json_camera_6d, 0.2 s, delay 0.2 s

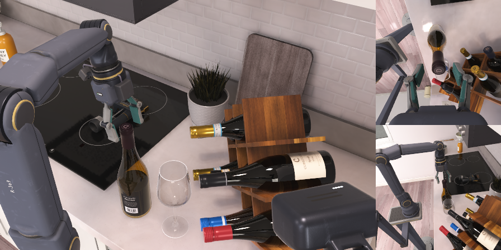R -141 5 886, 17 81 56, 62 -53 58, 66. Camera 863, 0 -77 -64
{"arm": {"position": [-0.141, 0.005, 0.886], "rotation": [-0.767, -0.254, 0.589, 0.619, -0.531, 0.578], "gripper": 0.066}}

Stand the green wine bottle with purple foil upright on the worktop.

{"arm": {"position": [-0.146, -0.037, 0.854], "rotation": [-0.767, -0.253, 0.590, 0.620, -0.530, 0.579], "gripper": 0.066}}
